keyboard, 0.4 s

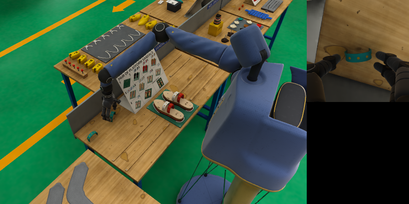R -288 1432 1178, 0 100 -1, -35 -1 -94, 86, tips 0 -55 177, 15 54 178, -15 53 178. Base. Camera 1484, 0 74 67, 100 0 0

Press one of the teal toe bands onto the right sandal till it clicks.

> f14 s1 x30 thumb 0 12 0 index 0 -12 0 middle 0 -12 0
